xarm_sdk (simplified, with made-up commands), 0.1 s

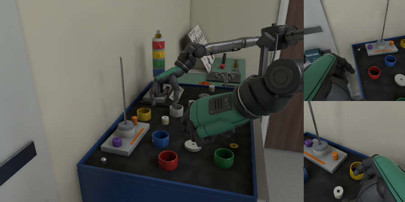R 608 -105 63, -7 49 -87, 99 12 -1, 37, tips 16 11 124, 15 82 125, 6 44 74, -10 40 66, -22 39 60. L 430 245 172, 6 -49 -87, -99 -13 0, 40, tips 15 -9 125, 15 -85 125, 6 -43 74, -10 -40 66, -21 -39 60. Base. Camera 399 733 461, 26 -87 -41, -96 -28 -3
right.set_servo_cartesian([607.7, -105.1, 63.4, -179.5, -29.7, 96.9])
right.set_gripper_position(328)
right.move_thumb(15.5, 10.8, 124.4)
right.move_index(15.2, 81.9, 125.2)
right.move_middle(6.4, 43.9, 74.0)
right.move_ring(-10.1, 39.6, 65.6)
right.move_little(-21.6, 39.2, 59.8)
left.set_servo_cartesian([430.2, 245.0, 171.9, 179.9, -29.8, -82.6])
left.set_gripper_position(355)
left.move_thumb(15.2, -8.9, 124.5)
left.move_index(15.0, -84.5, 125.3)
left.move_middle(6.2, -43.4, 74.3)
left.move_ring(-10.1, -40.2, 66.2)
left.move_little(-21.1, -38.8, 59.9)
base.move(0.0, 0.0, 0.0)

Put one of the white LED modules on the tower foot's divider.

right.set_servo_cartesian([599.3, -86.0, 41.0, -179.5, -29.7, 97.0])
right.set_gripper_position(271)
right.move_thumb(15.5, 15.8, 124.4)
right.move_index(15.2, 76.9, 125.2)
right.move_middle(6.4, 43.6, 73.6)
right.move_ring(-10.1, 39.6, 65.8)
right.move_little(-21.4, 39.2, 59.8)
left.set_servo_cartesian([430.1, 244.9, 172.0, 180.0, -29.8, -82.7])
left.set_gripper_position(350)
left.move_thumb(15.8, -9.3, 123.7)
left.move_index(15.3, -84.4, 125.3)
left.move_middle(6.3, -43.2, 74.1)
left.move_ring(-10.2, -40.5, 65.6)
left.move_little(-20.7, -38.7, 60.0)
base.move(0.0, -0.1, 0.0)
